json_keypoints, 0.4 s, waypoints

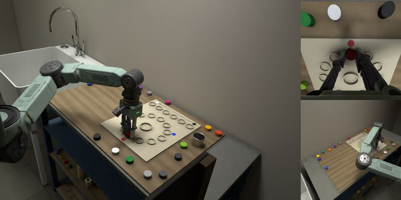R 660 -113 44, 0 -1 -100, 0 100 -1, 28. Base. Camera 124 -700 678, 64 58 -51, 71 -70 9
{"arm": {"points": [660.2, -112.6, 163.9, 659.6, -137.2, 44.0, 659.6, -89.3, 43.8]}, "base": [0.0, 0.0, 0.000]}

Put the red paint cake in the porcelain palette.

{"arm": {"points": [660.3, -112.5, 162.9, 659.6, -144.8, 43.1, 659.7, -81.6, 42.7]}}
